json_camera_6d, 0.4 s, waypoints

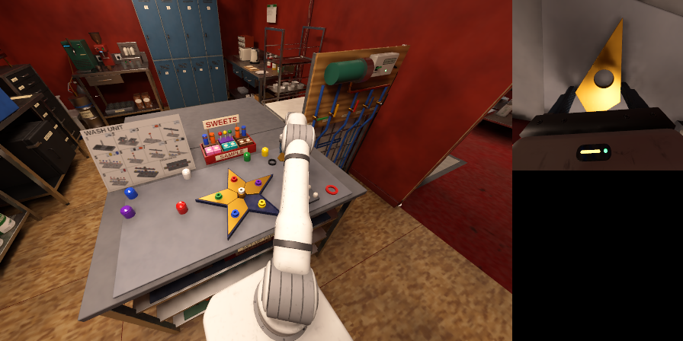R 187 -97 1023, 0 74 68, 69 49 -53, 86. Base. Camera 1529, 0 -74 -68
{"arm": {"position": [0.187, -0.097, 1.023], "rotation": [0.721, -0.468, 0.511, 0.693, 0.488, -0.531], "gripper": 0.086}, "base": [0.000, 0.000, 0.000]}

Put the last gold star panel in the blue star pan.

{"arm": {"position": [0.179, -0.107, 0.993], "rotation": [0.762, -0.436, 0.479, 0.648, 0.515, -0.561], "gripper": 0.075}, "base": [0.000, 0.000, 0.000]}
